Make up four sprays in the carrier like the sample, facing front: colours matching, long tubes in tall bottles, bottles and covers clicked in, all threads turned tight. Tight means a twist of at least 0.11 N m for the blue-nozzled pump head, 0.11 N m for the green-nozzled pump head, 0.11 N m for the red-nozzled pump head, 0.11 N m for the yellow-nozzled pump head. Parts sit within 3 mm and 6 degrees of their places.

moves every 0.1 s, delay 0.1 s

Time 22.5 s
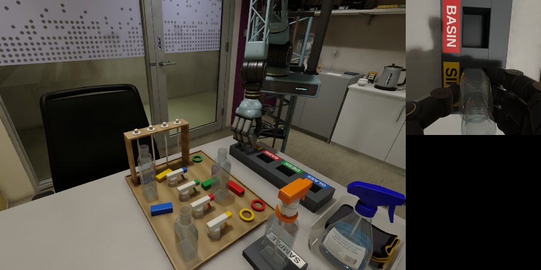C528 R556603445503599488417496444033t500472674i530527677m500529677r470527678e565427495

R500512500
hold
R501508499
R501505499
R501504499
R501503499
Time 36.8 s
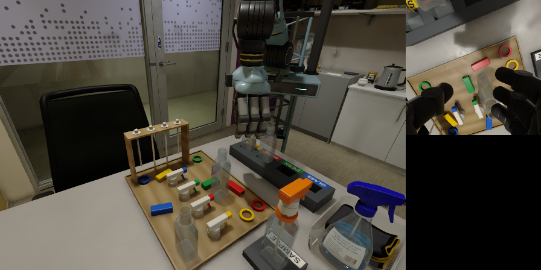C528 R532564391501600500533500405057t500459676i530539677m500539678r470539678e554437489

R464508469500464501500
R471506475499471501500
R484504486499483501500
R495501496
R501499500
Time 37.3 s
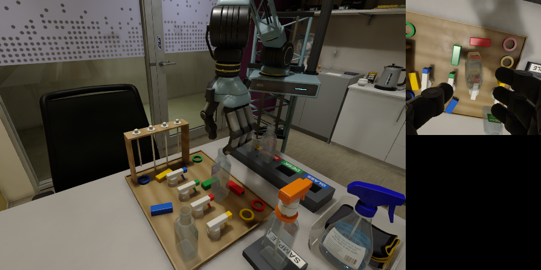C528 R520567381500600500569500428057t500459676i530539678m500539678r470539678e544448483

hold
R500505500500499500500
R501522499500495500500
R501540498500492500500
R501548499500494500500e487522489
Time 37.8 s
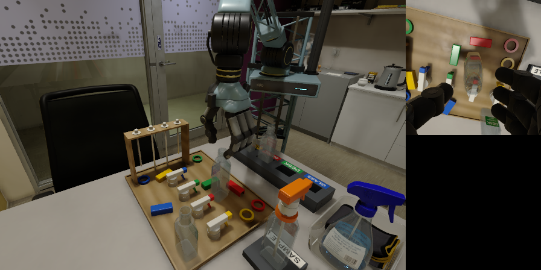C528 R520576380500600500573500432057t500459676i530539678m500539678r470539678e542452480

R500545500
R500535501
R501524500
R500511501
hold
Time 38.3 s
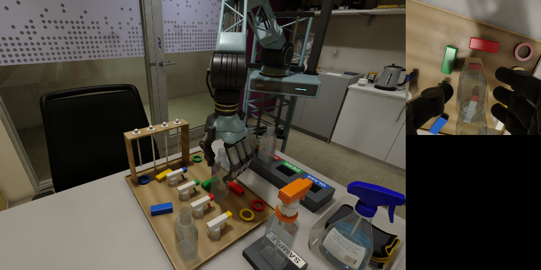C528 R520592380500600500575500433057t500459676i530539678m500539678r470539678e538460476

R500499500
Rt500502500i500499500m500498500r500498500
Rt500505500i500495500m500495500r500495500
Rt500509500i500492500m500491500r500491500
Rt500511500i500489500m500489500r500489500
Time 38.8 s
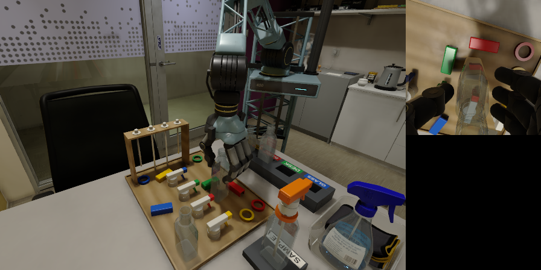C528 R520592380500600500575500433049t500462676i530535678m500535678r470535678e538459476

Rt500504500i500498500m500498500r500498500
Rt500508498i500497499m500496499r500496499
Rt500517495i500492498m500491498r500492498
Rt500527490i500485497m500484496r500485496
Rt500525491i500486497m500484496r500486497
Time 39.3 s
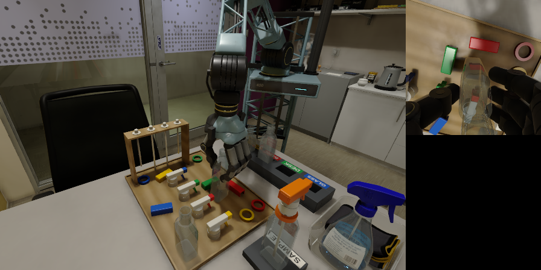C528 R520592380500600500575500433034t500472674i530528677m500529678r470527677e538459476

Rt500525490i500486496m500483495r500486496
Rm500483495
hold
hold
R503488500500502500500
R509477501500506500500
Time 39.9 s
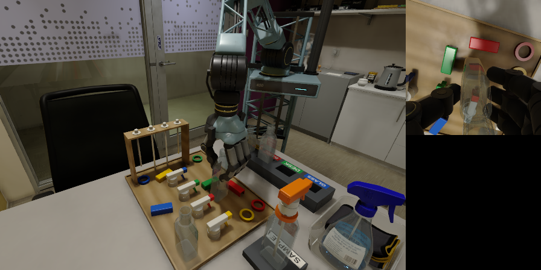C528 R521591380500600500574500433032t500473674i530527677m500528678r470526677e539459476

R525470502500516500500
R539473502500526500500
R543478501500528500500
R539484502501527500500
R537488503501526500500
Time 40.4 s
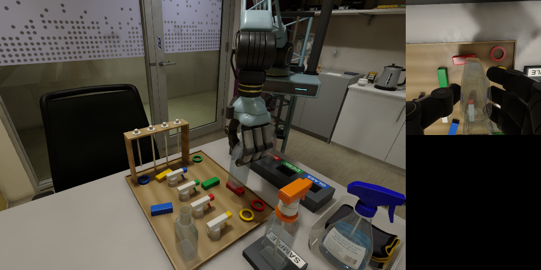C528 R538578382500600500541500409032t500473674i530527677m500528678r470526677e553446478

R540490502500527500500
R547492503500532500500
R553494503500537499500
R556497502501538499500
R555500503501538500500
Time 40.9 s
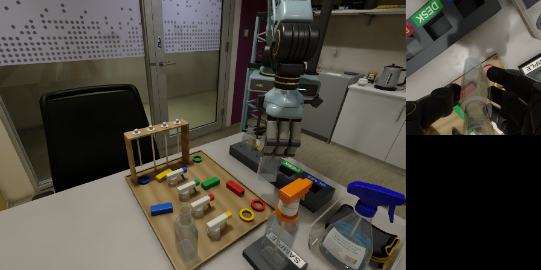C528 R563574383500600500482500402032t500473674i530527677m500528678r470526677e573437477

R555503503501538500500
R556505503500538500500
R553506503500536500500e535495496
R546506502500532500500e530497496
R534506502500525500500
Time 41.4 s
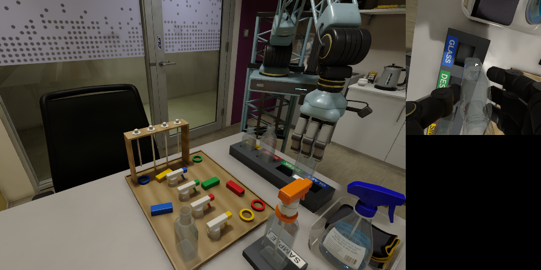C528 R591577385500600500425500434032t500473674i530527677m500528678r470526677e592434475

R518503501500513500500
hold
R499499500
hold
R501501500
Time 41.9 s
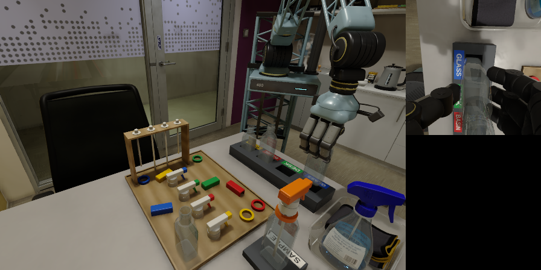C528 R596578386500600500418500443033t500472674i530527677m500529678r470526677e596434474

R501505500498499503500
R501509500497499504500
R502509500
R500509500
R499510500
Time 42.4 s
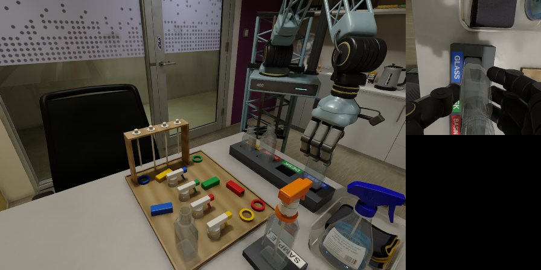C528 R596582385496600497419496442033t500472674i530527677m500529678r470527677e598435473

R500513500
R500517500
R500519500
R500519501
R500517501
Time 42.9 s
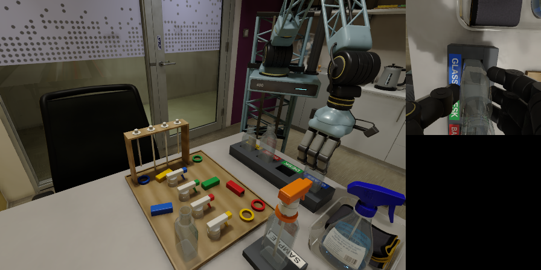C528 R596591385496600498419496442033t500472674i530527677m500529678r470527677e598439469

R500513500
R500510500
R500512500
R500513500
R500513501
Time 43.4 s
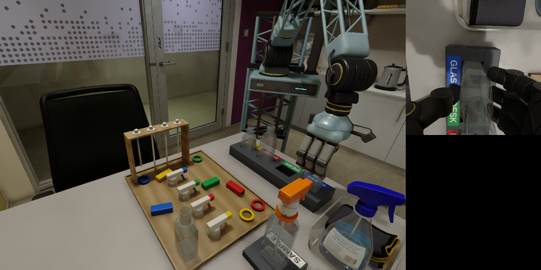C528 R596593386496600497419495442033t500472674i530527677m500529677r470527677e598440467

R501511499i500487497m500484496
R501508499
R501506500
R501504500
R501503500500500500500
hold
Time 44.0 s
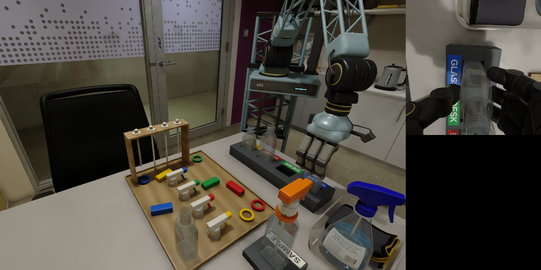C528 R596593386496600497419495442033t500472674i530527677m500529678r470527677e599440468

hold
R500501499t500516495i500492498m500490498r500492498
R500500499t500503500i500498500m500498500r500498500
Rt500499500i500501500m500501500r500501500
R501500500
Ri500501500m500501500r500501500
R500499500t500500499i500501500m500501500r500501500
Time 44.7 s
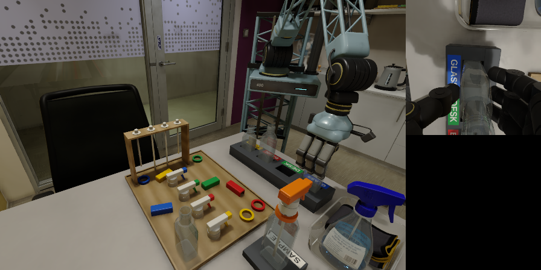C528 R596593386496600497418495442038t500470675i530529677m500531678r470529677e599440468

R500495499t500496500i500504500m500504500r500504500
R500489499t500493500i500506500m500505500r500506500
R500483500t500492501i500506500m500504500r500506500
R500480501t500495501
R500486500r500501500
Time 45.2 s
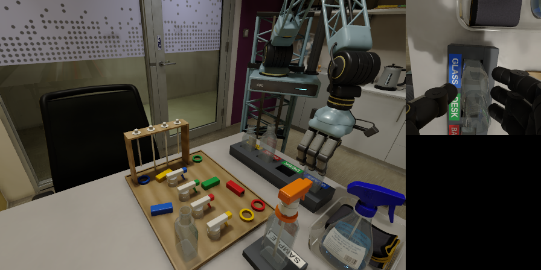C528 R596586385496600497418495442049t500463675i530535678m500536678r470535678e599437471

hold
hold
hold
hold
R498481499t500496501i500504501m500504500r500504501
R494461497
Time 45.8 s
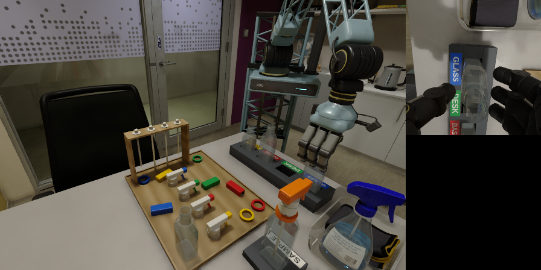C528 R596585385496600497419495442050t500462675i530536678m500536678r470535678e599435473

R484449493r500504500
R472453487499500500500t500498500i500501500
R457467479499500500500
R448480474498500499500e473508494
R443495472498500499500e469516486
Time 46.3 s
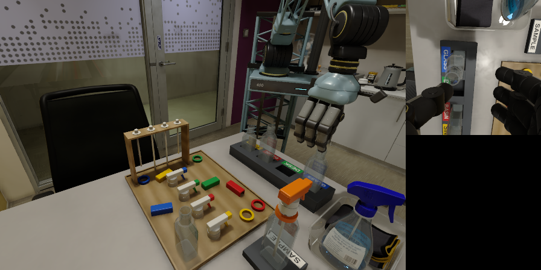C528 R582563378496600495419494442057t500459676i530539678m500539678r470539678e592432478

R441504471498500500500
R442510472498500500500
R442512471497500500500
R441512472497500500500
R442512472497500500500
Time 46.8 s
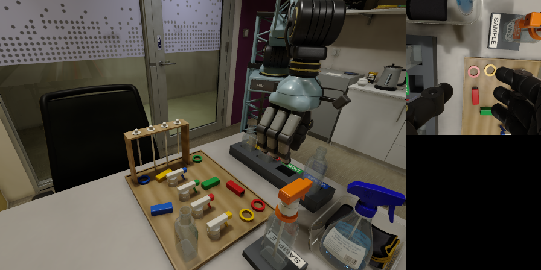C528 R552566363497600492419493442058t500458676i530539678m500540678r470540678e576445467

R442512472497500500500
R442512472497500500500
R442512471496500500500
R444512471
R446512473497500500500
